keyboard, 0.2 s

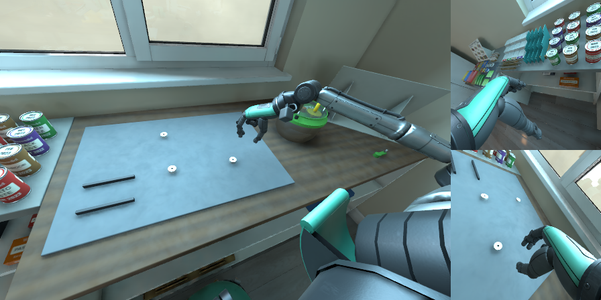R 121 346 432, -3 100 2, -86 -3 50, 38, tips 15 21 125, 24 74 126, 6 73 125, -10 40 66, -21 40 59. L -525 239 -78, 0 100 0, 90 0 -43, 96, tips 15 12 123, 21 -106 124, 4 -106 125, -13 -107 122, -28 -104 102. Base. Head -35 35. Camera 451, 8 70 71, 99 -11 0

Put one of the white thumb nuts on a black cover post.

R> a22 f13 s20 q3
